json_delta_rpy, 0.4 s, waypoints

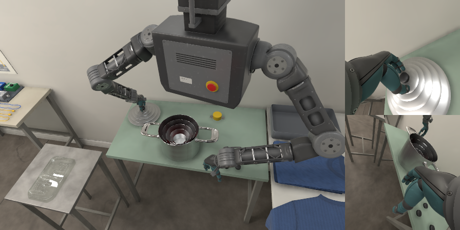R -142 -95 151, -7 -15 -99, 46 87 -17, 79, tips 15 0 124, 21 93 125, 4 94 126, -12 94 122. L 180 564 84, 0 -2 -100, -90 -44 1, 47, tips 15 -16 124, 24 -78 125, 6 -78 125, -10 -40 66. Base. Camera -692 -292 1171, 58 40 -71, 47 -87 -11

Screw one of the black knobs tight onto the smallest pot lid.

{"right": {"position": {"x": 0.3, "y": -0.4, "z": 0.1}, "thumb": {"thumb_x": 0.0, "thumb_y": 0.1, "thumb_z": 0.0}, "index": {"index_x": 0.0, "index_y": -0.3, "index_z": -0.1}, "middle": {"middle_x": -0.1, "middle_y": 0.2, "middle_z": 0.0}, "ring": {"ring_x": 0.0, "ring_y": 0.2, "ring_z": 0.0}}, "left": {"position": {"x": 0.9, "y": 0.5, "z": 0.0}, "rotation": {"roll": 0.4, "pitch": 0.3, "yaw": 11.8}, "grip": 0.46, "thumb": {"thumb_x": 1.0, "thumb_y": -3.0, "thumb_z": 0.0}, "index": {"index_x": 0.0, "index_y": 0.1, "index_z": 0.0}, "middle": {"middle_x": 0.0, "middle_y": 1.0, "middle_z": 0.0}, "ring": {"ring_x": 0.0, "ring_y": 0.0, "ring_z": -0.5}}}
